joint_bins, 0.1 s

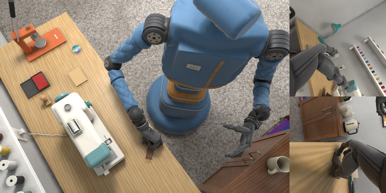R joints 17 43 -33 109 50 -37 -58, 509 -192 5, 61 -2 -79, 18 98 11, 16, tips 17 24 108, 26 67 109, 6 44 72, -13 40 64. L joints 2 20 -7 134 52 -33 76, 467 114 293, 26 -95 17, -97 -25 7, 96, tips 17 13 122, 29 -106 124, 6 -107 125, -18 -107 121. Torso joints 326. Camera 645 -211 1180, -33 -5 -94, -15 99 0

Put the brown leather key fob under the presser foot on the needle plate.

124 127 136 136 119 120 139 2 128 128 128 128 128 128 128 128 127 128 128 127 128 128 128 128 128 129 128 255 128 128 128 128 128 128 128 128 128 128 128 128 129
